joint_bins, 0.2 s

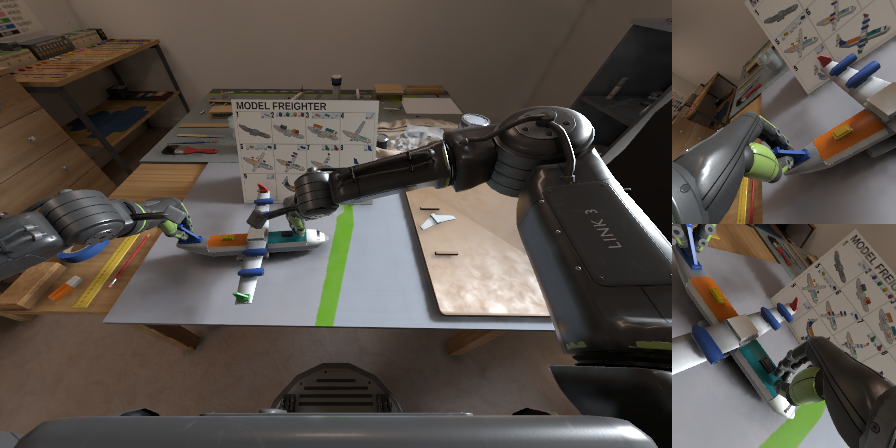R joints 100 9 -108 101 59 -59 79, 460 94 86, -1 0 -100, 89 46 -1, 2, tips 15 39 124, 23 55 125, 6 56 125, -10 40 64, -21 40 58. L joints 81 86 -88 127 50 -61 57, 437 367 105, 8 5 -100, -99 -11 -8, 0, tips 14 -39 123, 22 -53 125, 5 -54 125, -10 -43 56, -22 -42 51. Torso joints 273. Base. Head 0 49. Camera 100 3 531, 65 0 -76, 0 -100 0

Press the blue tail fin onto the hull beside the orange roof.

129 128 129 128 130 127 127 12 128 127 128 129 128 128 128 128 128 128 128 130 128 127 129 128 128 129 128 129 127 128 1 128 128 128 128 128 128 128 128 128 128 128 128 128 128 128 128 128 128 128 128 128
